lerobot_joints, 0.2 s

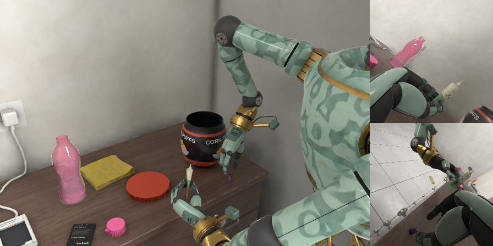R joints 113 25 -33 131 -73 62 -18, 245 -249 51, 0 0 -100, 68 73 0, 15, tips 12 20 104, 13 59 106, 6 37 62. L joints 49 -3 48 50 -85 65 75, 364 -140 77, -8 -99 14, -99 6 -12, 3, tips 12 -32 105, 17 -48 106, 3 -47 105. Torso joints 543. Camera 363 538 599, 1 -89 -46, -100 -1 0
{"right_j1.pos": 113.2, "right_j2.pos": 24.6, "right_j3.pos": -32.5, "right_j4.pos": 131.3, "right_j5.pos": -72.9, "right_j6.pos": 61.6, "right_j7.pos": -18.4, "right_grip.pos": 19, "right_thumb_x.pos": 12.5, "right_thumb_y.pos": 20.1, "right_thumb_z.pos": 104.2, "right_index_x.pos": 12.9, "right_index_y.pos": 58.9, "right_index_z.pos": 105.8, "right_middle_x.pos": 5.6, "right_middle_y.pos": 36.7, "right_middle_z.pos": 61.7, "left_j1.pos": 49.4, "left_j2.pos": -3.2, "left_j3.pos": 48.0, "left_j4.pos": 50.1, "left_j5.pos": -85.1, "left_j6.pos": 65.1, "left_j7.pos": 75.4, "left_grip.pos": 4, "left_thumb_x.pos": 12.3, "left_thumb_y.pos": -31.6, "left_thumb_z.pos": 104.7, "left_index_x.pos": 17.3, "left_index_y.pos": -47.5, "left_index_z.pos": 105.6, "left_middle_x.pos": 3.4, "left_middle_y.pos": -46.6, "left_middle_z.pos": 105.1, "t1.pos": 542.9}

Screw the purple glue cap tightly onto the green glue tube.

{"right_j1.pos": 113.2, "right_j2.pos": 24.6, "right_j3.pos": -32.5, "right_j4.pos": 131.3, "right_j5.pos": -72.9, "right_j6.pos": 61.6, "right_j7.pos": -18.4, "right_grip.pos": 19, "right_thumb_x.pos": 12.5, "right_thumb_y.pos": 19.9, "right_thumb_z.pos": 104.2, "right_index_x.pos": 12.9, "right_index_y.pos": 58.8, "right_index_z.pos": 105.8, "right_middle_x.pos": 5.6, "right_middle_y.pos": 37.3, "right_middle_z.pos": 61.0, "left_j1.pos": 49.4, "left_j2.pos": -3.7, "left_j3.pos": 47.0, "left_j4.pos": 49.1, "left_j5.pos": -85.4, "left_j6.pos": 63.8, "left_j7.pos": 81.0, "left_grip.pos": 0, "left_thumb_x.pos": 13.8, "left_thumb_y.pos": -41.3, "left_thumb_z.pos": 101.5, "left_index_x.pos": 16.8, "left_index_y.pos": -40.9, "left_index_z.pos": 103.3, "left_middle_x.pos": 3.6, "left_middle_y.pos": -43.8, "left_middle_z.pos": 103.9, "t1.pos": 542.9}
